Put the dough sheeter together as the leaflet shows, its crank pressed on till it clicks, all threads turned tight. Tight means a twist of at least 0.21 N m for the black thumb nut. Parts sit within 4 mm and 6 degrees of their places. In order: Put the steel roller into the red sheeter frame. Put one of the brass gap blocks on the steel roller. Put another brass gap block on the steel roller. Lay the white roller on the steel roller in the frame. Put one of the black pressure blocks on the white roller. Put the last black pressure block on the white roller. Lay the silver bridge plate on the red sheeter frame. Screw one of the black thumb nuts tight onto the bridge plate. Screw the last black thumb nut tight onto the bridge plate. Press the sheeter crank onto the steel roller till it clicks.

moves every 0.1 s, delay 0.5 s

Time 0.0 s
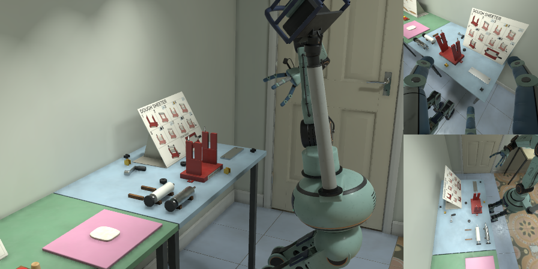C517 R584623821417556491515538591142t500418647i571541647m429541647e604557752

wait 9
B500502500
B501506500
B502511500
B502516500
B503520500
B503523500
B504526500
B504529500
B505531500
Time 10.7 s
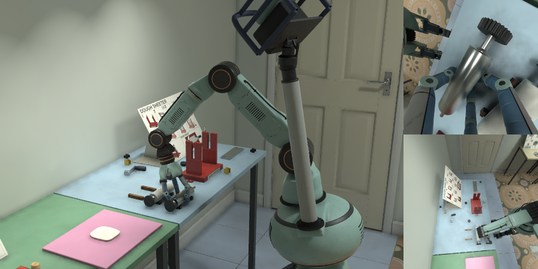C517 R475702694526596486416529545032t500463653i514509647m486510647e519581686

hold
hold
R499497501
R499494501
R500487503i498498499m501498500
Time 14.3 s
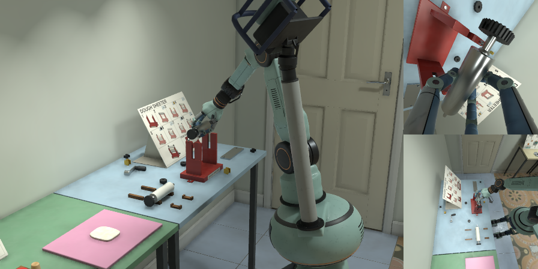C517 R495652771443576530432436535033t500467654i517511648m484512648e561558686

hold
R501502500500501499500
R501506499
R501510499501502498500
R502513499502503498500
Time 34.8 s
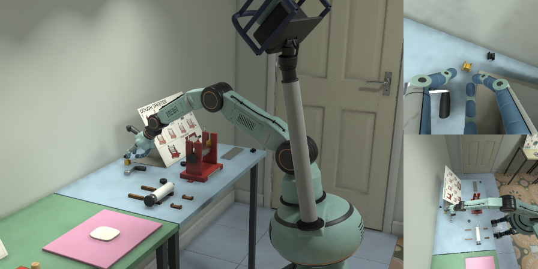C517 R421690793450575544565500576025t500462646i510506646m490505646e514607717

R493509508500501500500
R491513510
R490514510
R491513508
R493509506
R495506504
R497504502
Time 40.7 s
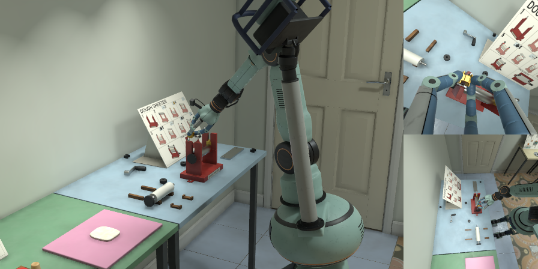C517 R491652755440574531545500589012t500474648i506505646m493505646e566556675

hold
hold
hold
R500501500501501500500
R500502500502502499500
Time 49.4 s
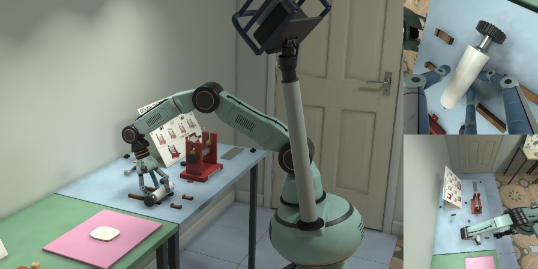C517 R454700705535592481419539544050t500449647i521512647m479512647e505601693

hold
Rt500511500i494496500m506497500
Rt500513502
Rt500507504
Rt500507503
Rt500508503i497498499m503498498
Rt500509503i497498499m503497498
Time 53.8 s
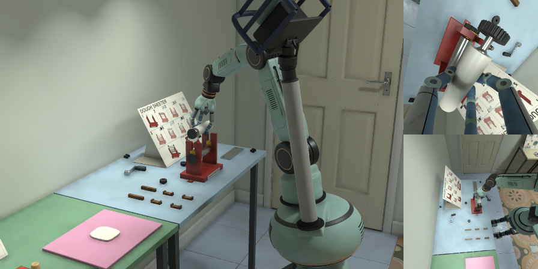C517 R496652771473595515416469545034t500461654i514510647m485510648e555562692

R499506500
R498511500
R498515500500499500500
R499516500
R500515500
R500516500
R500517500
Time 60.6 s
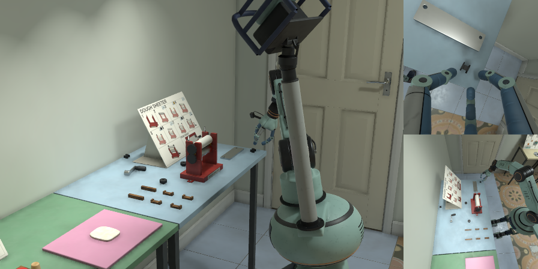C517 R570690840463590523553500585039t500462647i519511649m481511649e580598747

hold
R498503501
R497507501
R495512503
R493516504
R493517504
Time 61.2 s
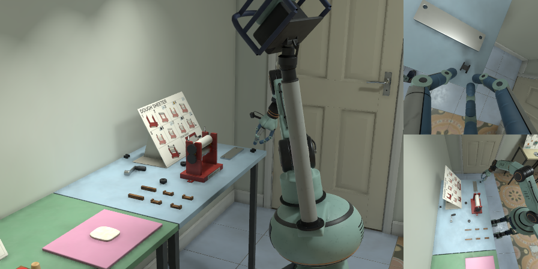C517 R570690840463590523553500585025t500462647i510506647m490506647e580598747

R493516503
R495512502
R497507501
R498504500
hold
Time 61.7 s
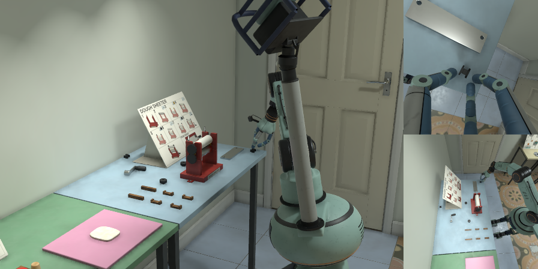C517 R567696842463590523553500585025t500462647i510506647m490506647e579602750

R499501500
hold
hold
hold
Rt500505501i496498499m505497499
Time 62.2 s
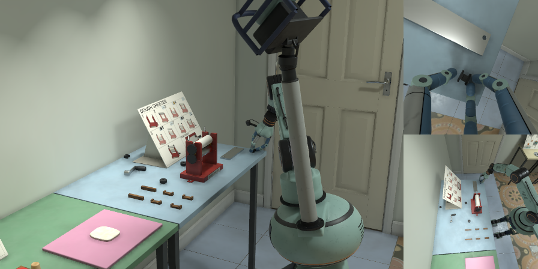C517 R565700842463590523553500585025t500462647i510506647m490506647e579604751

hold
Rt500505501i496498499
Rt500507500m502499499
Rt500507499
Rt500508499
Rt500508499i498499499
Rt500508498m502498498
Rt500509498i497497498m504497497
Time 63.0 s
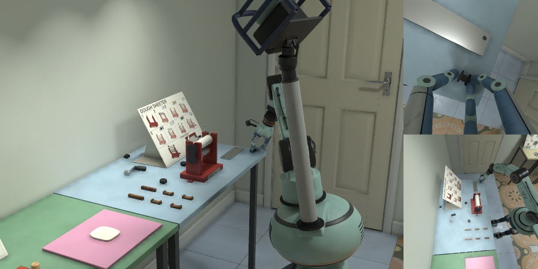C517 R565700842463590523553500585016t500467648i507504646m493503646e578604751

Rt500510497i496495498m505495497
Rt500511496i496494497m505494496
Rt500511496i496493497m504493496
R500500500i496491496m504492496
R500497500
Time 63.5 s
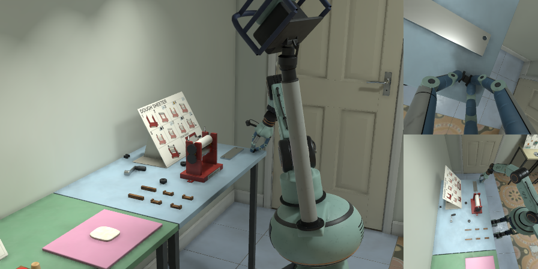C517 R565700842463590523553500585013t500474648i507505646m493505646e578604751

R500493500
R497487497
R492480493
R485474487
R478470481
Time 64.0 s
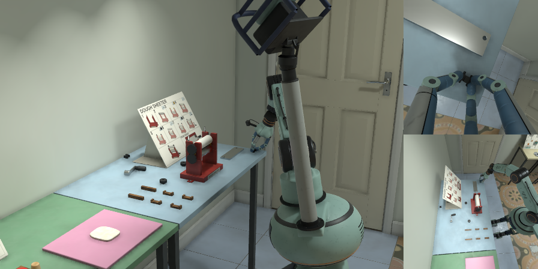C517 R565700842463590523553500585012t500475648i507505646m493505646e578604751

R470468474500499500500
R465468468
R463468465499498500500
R462468464499497500500
R461468464
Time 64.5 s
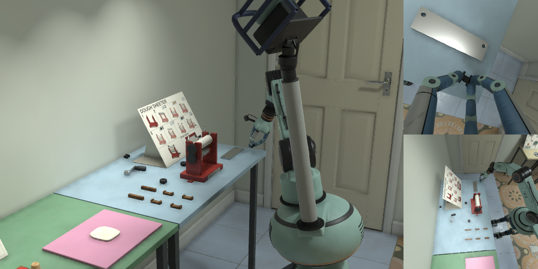C517 R561690838463590523553500585012t500474648i507505646m493505646e574594744

R463469465499498500500
R462468464500497500500
R461468464500497500500
R462473465499498500500
R463477466499498500500
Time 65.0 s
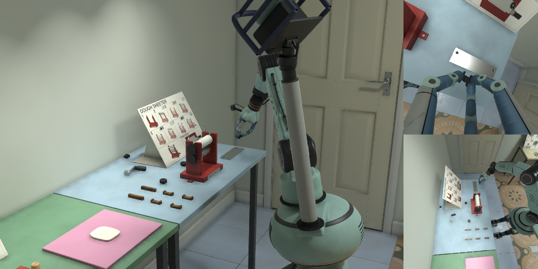C517 R539671818462590522551500586012t500474648i507505646m493505646e565576726

R468486469
R474494474
R482501483
R488506489
R494507495
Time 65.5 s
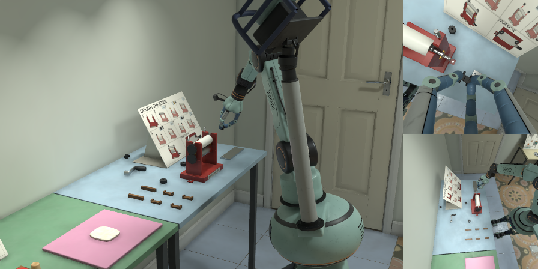C517 R518655798462590521547499588012t500474648i507505646m493505646e559565706

R499505498
hold
R500500500500499500500
hold
hold
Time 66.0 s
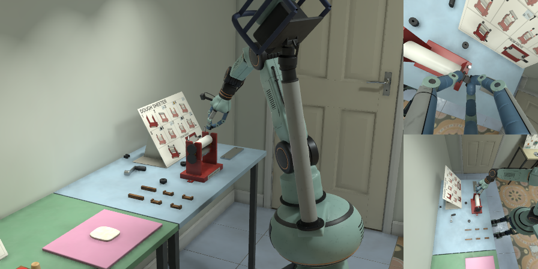C517 R509656789462590521547500588012t500474648i507505646m493505646e557564701

hold
R500502501501499501500
R501504501503497502500
R501506501504496502500
R501508500503497501500
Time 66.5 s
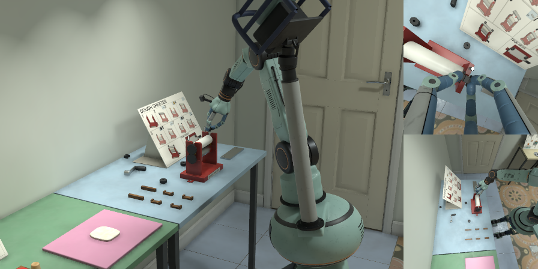C517 R509656789461590520546500589012t500474648i507505646m493505646e557564701

R501509500502499501500
R501509500
R500506500
R500503500
R500502500
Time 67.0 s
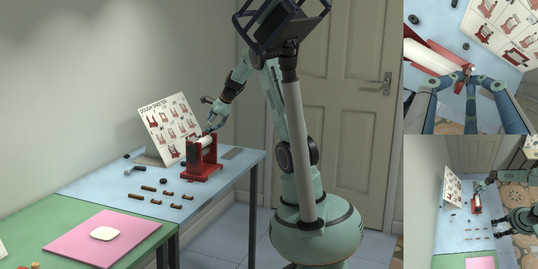C517 R509659789458588523542497591012t500474648i507505646m493505646e557564701

Rt500509497
Rm503494497
Ri497493497
Rt500495499i503502500m497502500
Rt500496499
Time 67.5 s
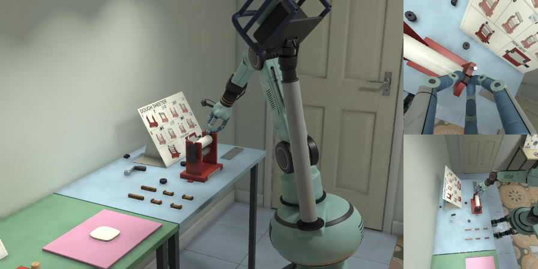C517 R509661789457588523542496591012t500475648i507505646m493505646e557564702

Rt500496499m497502500
Rt500495499i504502500m497501500
Rt500494499i502500500m499500500
Rt500493500i501500500
Rt500490501i499500500
Rt500487502i499500500
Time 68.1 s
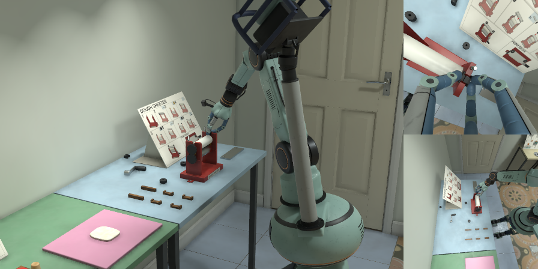C517 R509661790458588523542497591017t500472647i509506646m491506646e557564702

Rt500487502
Rt500489501
Rt500493502
Rt500499502
Rt500504502
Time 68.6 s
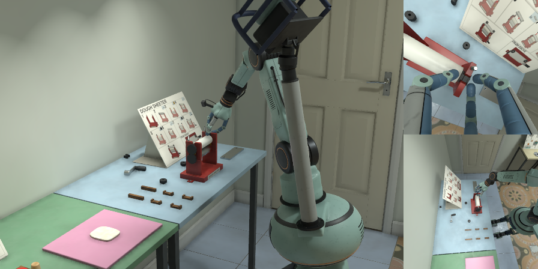C517 R509661789458588523542497591025t500463646i510507646m489507646e557564702

hold
hold
R500502501
R501500502
R503495502
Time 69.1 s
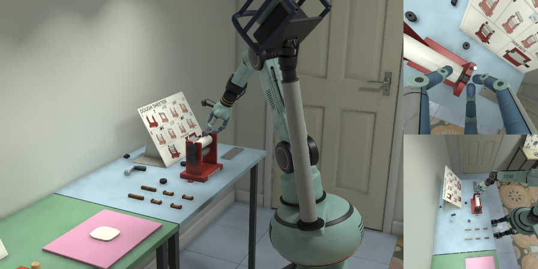C517 R509661789457588523542497591031t500454648i510507646m489507646e557564702

R504488501t500502500
R500479499501501499500
R493474499501502499500
R482471500501505499500i500499501m500499501
R472470502501507499500
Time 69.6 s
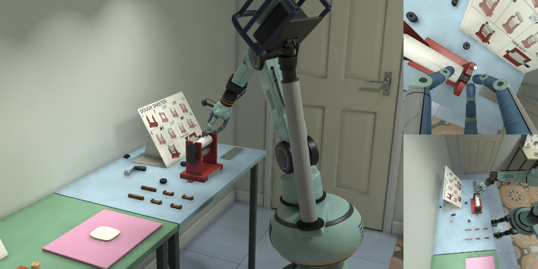C517 R510660790458588523542497591029t500457649i510507646m489507646e558564702

R467474502502508499500
R468480502503507499500
R475487501502505500500
R484493501501503501500
R492497501
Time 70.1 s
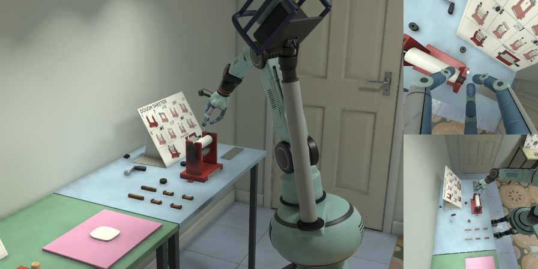C517 R503646790461588527548495588028t500458649i510506647m489506647e558562696

hold
hold
hold
B503498500
B511491500
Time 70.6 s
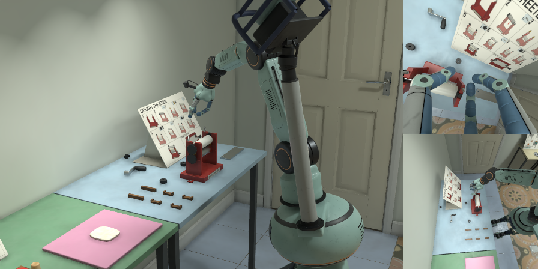C517 R492640791463587532555492583028t500458649i510506647m489506647e555563696

B522483500
B532476500
B535473500
B532475500
R501499499500501500500 B525481499
B514490499
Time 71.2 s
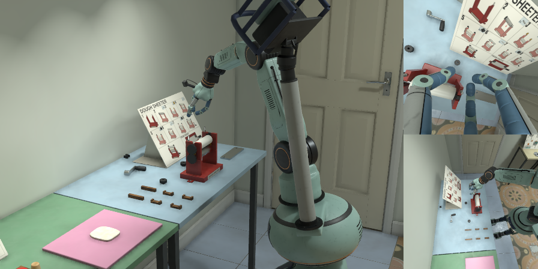C517 R488639797463587533555492583028t500458649i510506647m489506647e551563701

hold
hold
R502498498
hold
hold
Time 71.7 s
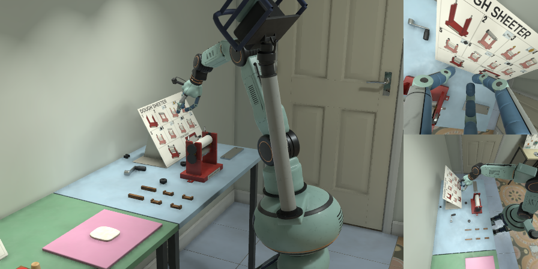C517 R477640812464587533556492583028t500458649i510506647m489506647e541563717

hold
hold
R495501497500501500500
R488502494
R479503489500503500500
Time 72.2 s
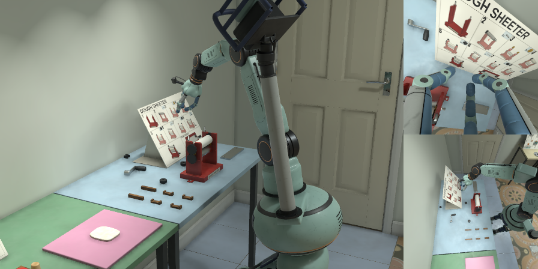C517 R478639811463587533556492583028t500458649i510506647m489506647e541563716

R471504484500506500500
R461505478500510500500
R454505475501512501500
R449506472501514502500
R448507471502516503500
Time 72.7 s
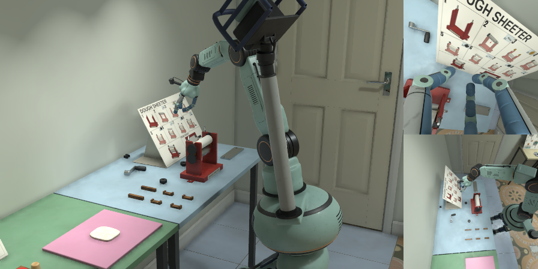C517 R471640807465587534559492580028t500458649i510506647m489506647e539563716

R448510471502517504500
R450513473502516505500
R451517474503516505500
R452521474503515505500
R453525475503513505500
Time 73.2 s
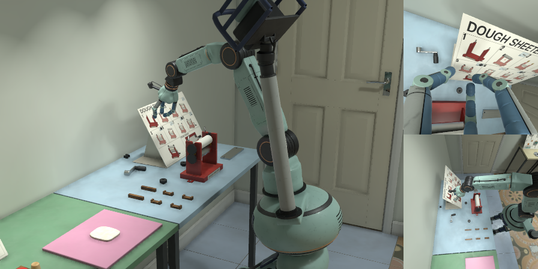C517 R445644793472585544578493563028t500458649i510506647m489506647e530566713

R454528476503512505500
R460529483503509504500
R468529492502506503500
R480530506501504502500
R489531520501503502500
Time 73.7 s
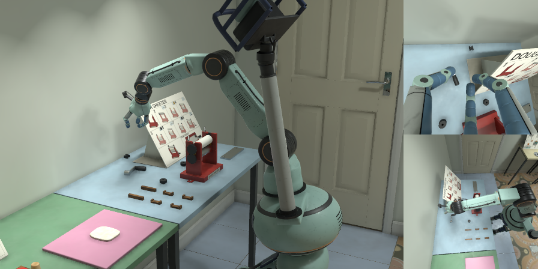C517 R419655779479581555592498539028t500458649i510506647m489506647e511578712

R499531535
R507531544
R511530547
R511528545
R510526542
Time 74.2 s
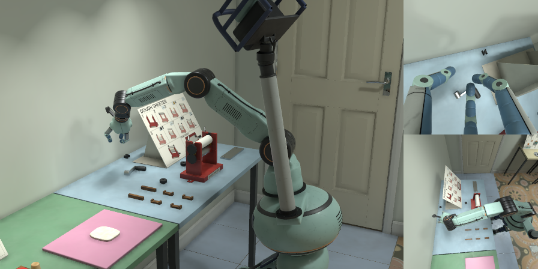C517 R407671782482579559596501529028t500458649i510506647m489506647e496595714

R509523537
R507517528
R505513521
R503508513
R502504507
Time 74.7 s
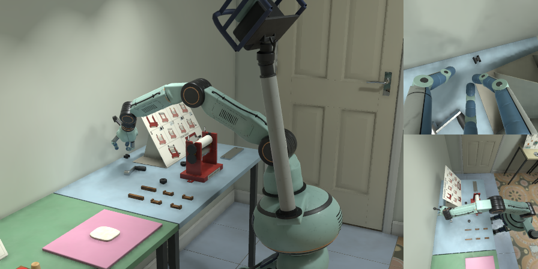C517 R412687806481579559596501529028t500458649i510506647m489506647e494607727

R501501503
hold
hold
Rt500496498i498499500m502499500
Rt500497498
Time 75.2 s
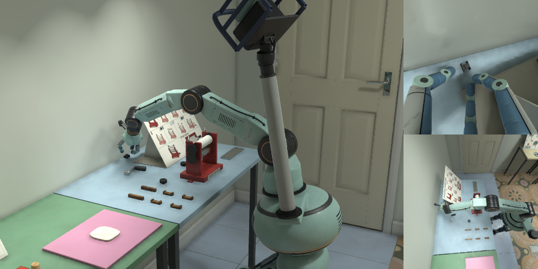C517 R414692814481579559596501529028t500458649i510506647m489506647e494613733

Rt500496498
Rt500496499
hold
hold
hold
Rt500499500
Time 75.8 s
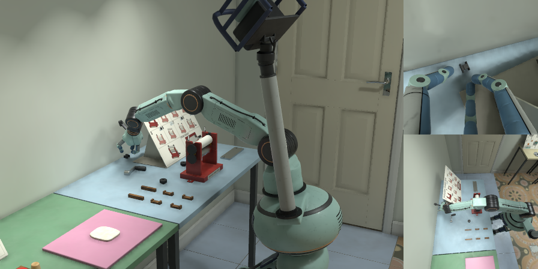C517 R414692814481579559596501529027t500455647i509505647m491505647e494613733

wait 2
R500503503
R499507506
R498512509
R497515511
R497513511
R497511508
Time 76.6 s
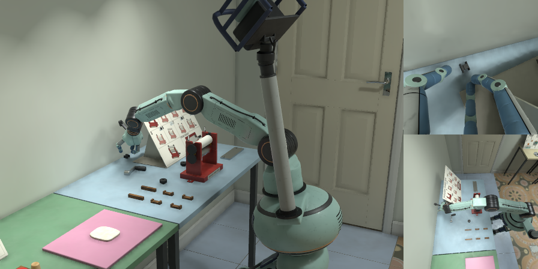C517 R414692815481579559596501529030t500451647i508505647m491505647e494614733

R497508506
R497506504
R498503502
R499502501
R499500500
